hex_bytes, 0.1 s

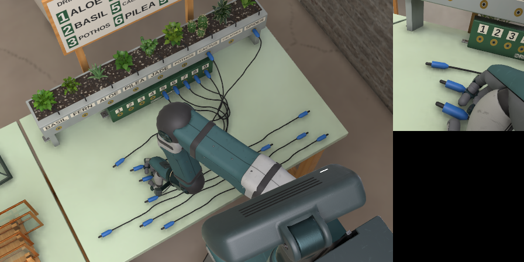R -172 1687 602, -46 87 -16, -35 -2 94, 13, tips 18 27 106, 17 67 108, 7 44 74. Base. Camera 1684, -1 91 42, 100 1 0

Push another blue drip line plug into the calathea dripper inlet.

7FD7FC804800800800DB3800800800800800800800800800800800800
